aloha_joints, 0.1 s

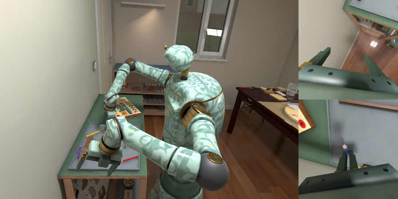R joints 118 26 -129 105 -115 76 35, 500 -179 78, 16 -19 -97, -32 92 -23, 8. L joints 122 80 -106 118 110 -85 -18, 486 372 220, 42 -9 -90, -90 -16 -41, 105. Torso joints 298. Base. Camera 367 873 735, -11 -90 -41, -99 10 6
[2.134, 1.397, -1.846, 2.065, 1.919, -1.484, -0.311, 0.96, 2.055, 0.460, -2.255, 1.835, -2.000, 1.328, 0.619, 0.08, 0.298, 0.000, 0.000, 0.000]

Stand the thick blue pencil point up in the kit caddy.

[2.128, 1.397, -1.848, 2.065, 1.913, -1.477, -0.313, 0.96, 2.043, 0.526, -2.257, 1.728, -1.928, 1.443, 0.263, 0.07, 0.300, 0.000, 0.000, 0.000]
